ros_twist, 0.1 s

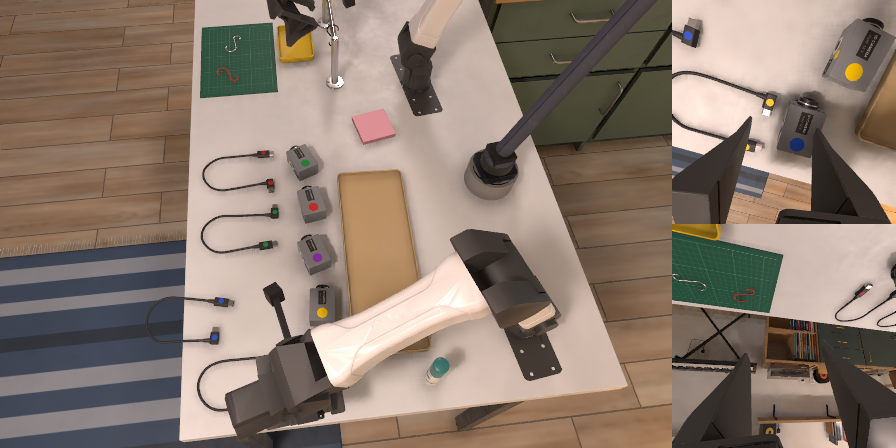R 354 -346 175, 64 5 -77, -25 96 -15, 75. L 466 279 66, 6 -23 -97, -100 3 -6, 65. Camera 453 488 859, -12 -47 -87, -97 24 1

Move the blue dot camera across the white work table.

right_twist: {linear: {x: 0.000, y: 0.000, z: 0.000}, angular: {x: 0.00, y: 0.00, z: 0.00}}
right_gripper: {position: 0.075}
left_twist: {linear: {x: 0.013, y: -0.007, z: -0.021}, angular: {x: 0.00, y: -0.05, z: 0.03}}
left_gripper: {position: 0.065}
